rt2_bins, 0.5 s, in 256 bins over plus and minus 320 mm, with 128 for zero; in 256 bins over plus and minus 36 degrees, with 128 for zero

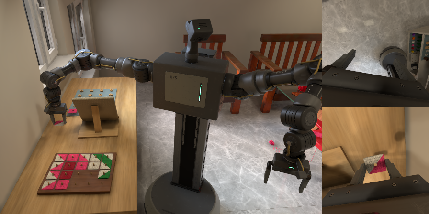R 264 -739 81, 0 0 -100, 41 -91 0, 55. L 446 481 229, 0 0 -100, 0 -100 0, 110. Base. Camera 1224 287 947, -80 -31 -51, -36 93 1

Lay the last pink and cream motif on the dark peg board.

0 174 158 128 128 128 126 162 128 128 128 128 128 128 0 128 128 128
